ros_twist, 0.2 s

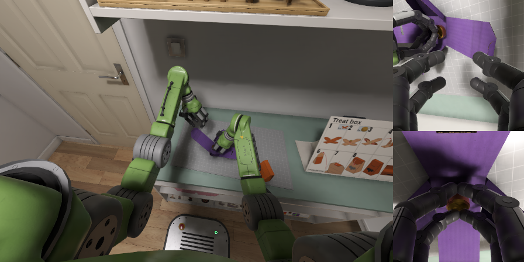R 513 -50 833, 8 25 -97, -95 32 0, 0, tips 19 -8 146, 18 6 146, -18 7 145, -18 -6 145. L 572 67 954, -12 -35 -93, 30 88 -37, 32, tips 19 24 147, 18 -24 147, -18 -24 147, -18 24 147. Base. Camera 106 11 1529, 58 9 -81, 15 -99 0

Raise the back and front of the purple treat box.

right_twist: {linear: {x: 0.002, y: 0.001, z: -0.001}, angular: {x: 0.00, y: 0.00, z: 0.00}}
right_gripper: {position: 0.000}
right_thumb: {thumb_x: 0.000, thumb_y: 0.000, thumb_z: 0.000}
right_index: {index_x: 0.000, index_y: 0.000, index_z: 0.000}
right_middle: {middle_x: 0.000, middle_y: 0.000, middle_z: 0.000}
right_ring: {ring_x: 0.000, ring_y: 0.000, ring_z: 0.000}
left_twist: {linear: {x: -0.113, y: 0.047, z: -0.026}, angular: {x: 0.30, y: -0.42, z: 0.07}}
left_gripper: {position: 0.049}
left_thumb: {thumb_x: 0.000, thumb_y: 0.050, thumb_z: 0.001}
left_index: {index_x: 0.000, index_y: -0.049, index_z: 0.000}
left_middle: {middle_x: 0.000, middle_y: -0.049, middle_z: 0.000}
left_ring: {ring_x: 0.000, ring_y: 0.051, ring_z: 0.000}
cmd_vel: {linear: {x: 0.000, y: 0.000}, angular: {z: 0.00}}
